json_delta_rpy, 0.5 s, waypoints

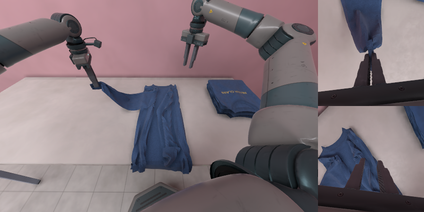R 626 -448 1058, 2 2 -100, -93 -36 -3, 32. L 716 79 1010, 0 0 -100, -100 7 0, 5. Base. Head -24 46. Camera 130 -35 1344, 63 -28 -72, -41 -91 0

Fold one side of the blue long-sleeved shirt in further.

{"right": {"position": {"x": 6.0, "y": -9.4, "z": -8.1}, "rotation": {"roll": -0.7, "pitch": 0.7, "yaw": -3.6}}, "left": {"position": {"x": -34.5, "y": -53.8, "z": 86.9}, "rotation": {"roll": -0.2, "pitch": 0.2, "yaw": 8.0}, "grip": 0.00}, "base": {"forward": 0.2, "left": 0.1, "turn_left": 0.0}}
